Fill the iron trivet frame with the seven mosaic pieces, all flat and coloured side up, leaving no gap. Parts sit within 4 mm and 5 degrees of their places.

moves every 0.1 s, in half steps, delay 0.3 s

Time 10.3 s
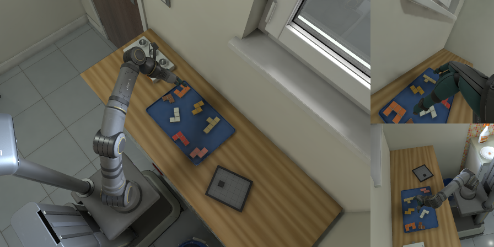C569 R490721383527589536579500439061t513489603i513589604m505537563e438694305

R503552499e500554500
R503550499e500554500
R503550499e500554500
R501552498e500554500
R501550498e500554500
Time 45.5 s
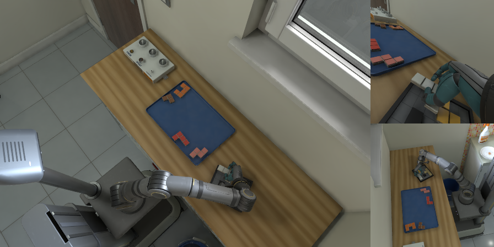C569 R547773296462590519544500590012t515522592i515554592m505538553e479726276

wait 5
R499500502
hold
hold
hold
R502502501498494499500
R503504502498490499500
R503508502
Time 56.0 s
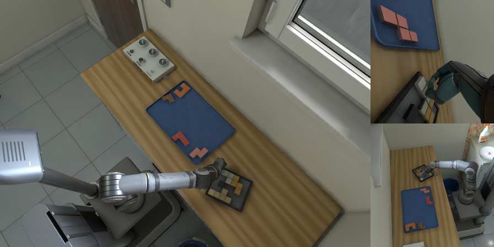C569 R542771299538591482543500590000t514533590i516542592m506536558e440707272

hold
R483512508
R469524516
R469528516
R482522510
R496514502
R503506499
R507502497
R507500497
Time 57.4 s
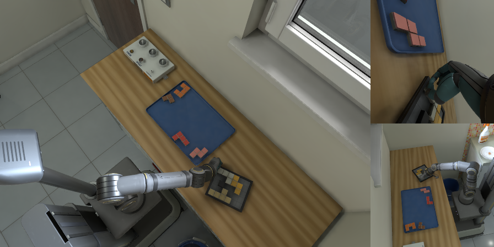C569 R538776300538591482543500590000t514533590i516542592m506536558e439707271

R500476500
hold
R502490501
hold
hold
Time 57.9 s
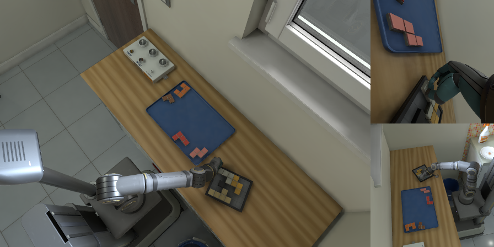C569 R538773300538591482543500590000t514533590i516542592m506536558e438707271

hold
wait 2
R513506494
R525512490
R525518490
R515518495
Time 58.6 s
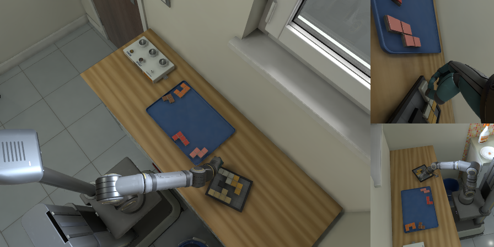C569 R539772300538591482543500590000t514533590i516542592m506536558e438707271

R504514498
hold
R500496500
R502484501
R502478501
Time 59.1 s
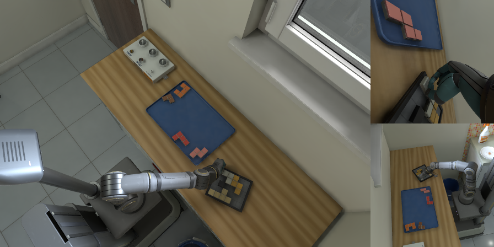C569 R542775299538591482543500590000t514533590i516542592m506536558e441707273

R502476501
R500484500
hold
hold
hold
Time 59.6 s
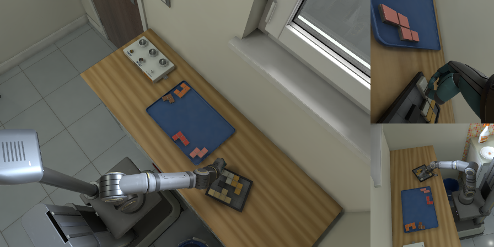C569 R542772299538591482543500590000t514533590i516542592m506536558e440707272

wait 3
R483512508
R469522516
R470526515
R483522508
R496514502
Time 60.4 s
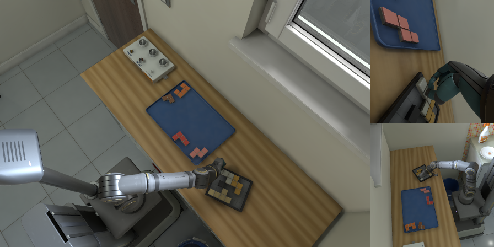C569 R539773300538591482544500590000t514533590i516542592m506536558e439707271

R503506499
R505502499
R507500497
R507500497
R507500497
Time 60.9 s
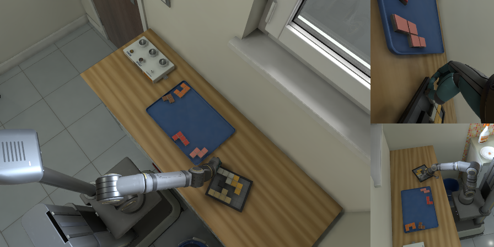C569 R538776301538591482544500590000t514533590i516542592m506536558e438707271

R505494499
R503486499
R500480500
R500476500
hold
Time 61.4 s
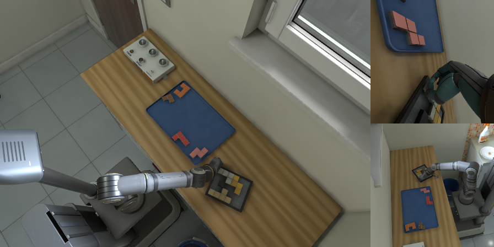C569 R538775300538591482543500590000t514533590i516542592m506536558e439707271

R502490501
hold
hold
hold
hold
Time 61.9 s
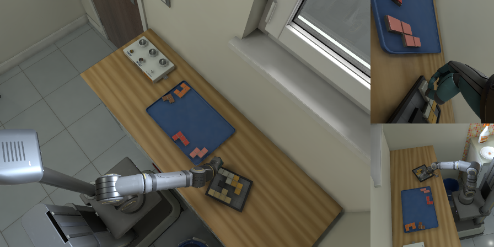C569 R538772300538591482543500590000t514533590i516542592m506536558e438707270

hold
R513506494
R525514490
R525518490
R516518493
R505514496
hold
R500496500
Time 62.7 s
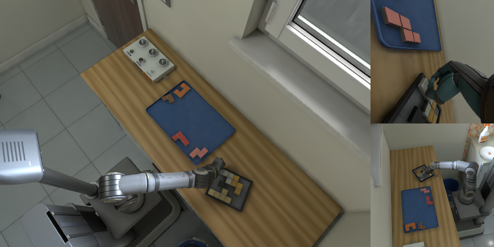C569 R541774299538591482543500590000t514533590i516542592m506536558e441707272

R502484501
R502478501
R502476501
R500484500
hold
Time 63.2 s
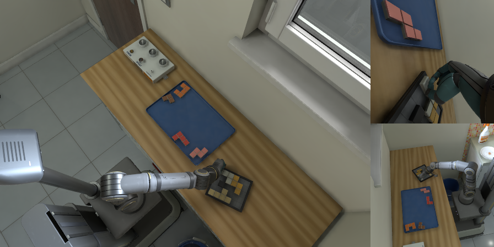C569 R542774299538591482544500590000t514533590i516542592m506536558e441707272

hold
hold
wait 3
R483512508
R469522516
R469526516
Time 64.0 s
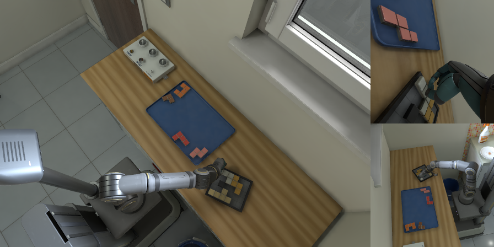C569 R542771299538591482543500590000t514533590i516542592m506536558e440707272

R482522510
R495514504
R503508499
R505502499
R508500498
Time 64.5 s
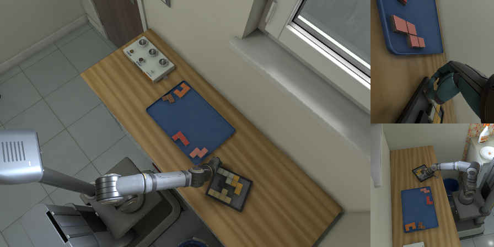C569 R537776301538591482544500590000t514533590i516542592m506536558e438707270

R508500498
R507498497
R504494498
R501486498
R500480500
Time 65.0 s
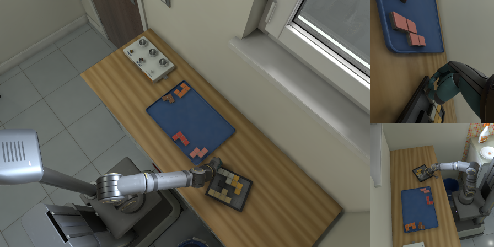C569 R538776300538591482543500590000t514533590i516542592m506536558e439707271

R500476500
R502482501
hold
hold
hold
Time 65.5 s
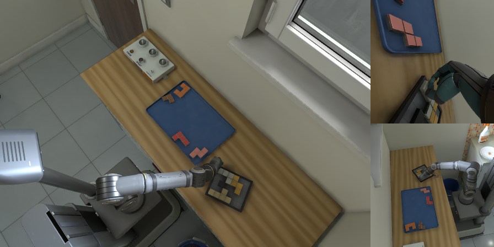C569 R538772300538591482543500590000t514533590i516542592m506536558e438707270

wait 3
R496508502
R493518503
R492524505
R496524502
R499520502
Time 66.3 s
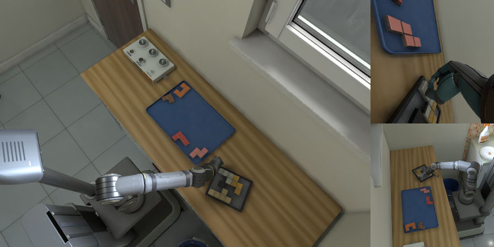C569 R538773300538591482544500590000t514533590i516542592m506536558e437707270

R500516500
R503510499
hold
R505502499
R505500499
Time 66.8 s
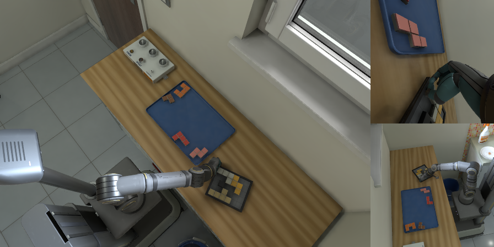C569 R537777301538591482543500590000t514533590i516542592m506536558e438707271

R505500499
R505500499
hold
hold
hold
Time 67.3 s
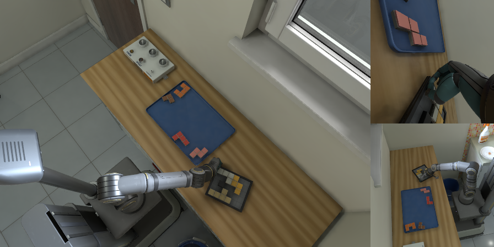C569 R538777300538591482544500590000t514533590i516542592m506536558e439707271

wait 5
R503500499
hold
R504500498
hold
Rt501503499i501497498
R500496500t501506497i501495496m500501499
R500492500t501507497i501494496m500500498
R499484502m500500497
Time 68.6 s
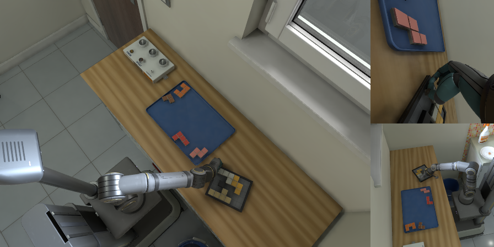C569 R539777300538591482543500590000t514533590i516542592m506536558e439707272

R499478502
R499482502m500500498
Rm500501498
hold
Rt501504498i501496498m500501498
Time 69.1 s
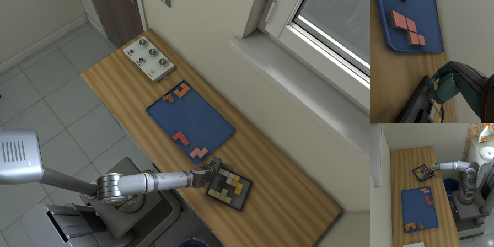C569 R538775300538591482543500590000t514534590i516542591m506537555e438707271

Rt501501499i501499499m500501500
Ri500499499m500500502
R500492500501502505500t500498500i500502500
R501478503504504512500t499488504i498513504m500499504
R495466511512510523500t499477506i497527505m500499506
